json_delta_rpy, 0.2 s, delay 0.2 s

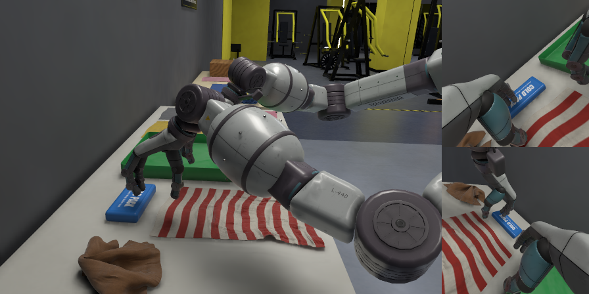R 805 -155 102, 0 0 -100, 95 31 0, 74, tips 21 11 153, 30 105 155, 6 105 155. L 908 22 74, 1 0 -100, -98 21 -1, 72, tips 22 -12 154, 30 -104 155, 6 -104 155. Base. Camera 701 849 465, 6 -95 -32, -100 -7 2

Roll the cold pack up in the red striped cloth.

{"right": {"position": {"x": 10.7, "y": 15.1, "z": -12.7}, "rotation": {"roll": 0.0, "pitch": 0.1, "yaw": -0.3}}, "left": {"position": {"x": -10.9, "y": 6.5, "z": -4.8}, "rotation": {"roll": 0.0, "pitch": 0.1, "yaw": -1.4}, "grip": 0.61}}
